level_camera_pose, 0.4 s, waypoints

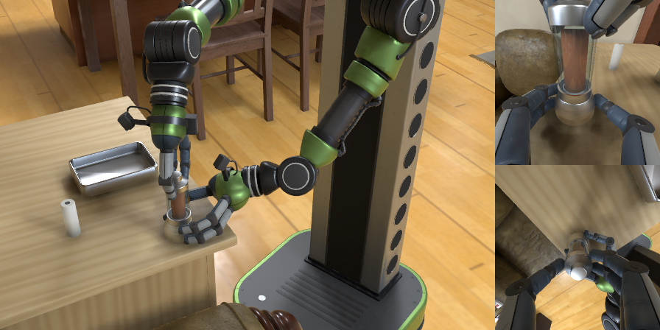R -131 635 871, 0 100 0, 10 0 99, 36, tips 0 -27 145, 12 25 146, -12 27 147. L -129 730 876, -79 23 -57, -57 7 82, 47, tips 0 31 144, 12 -31 147, -12 -36 146. Base. Camera 751, 0 57 82, 100 1 0
R467659468500600500510500599036t500500500i500500500m500500500 L468683469421523443443507582047t500500500i500500500m500500500 B500500500

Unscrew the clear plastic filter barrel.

R468659468500600500446500584015t500519493i500486496m500484495 L468683469421523444443507582032t500467486i500529490m500529492
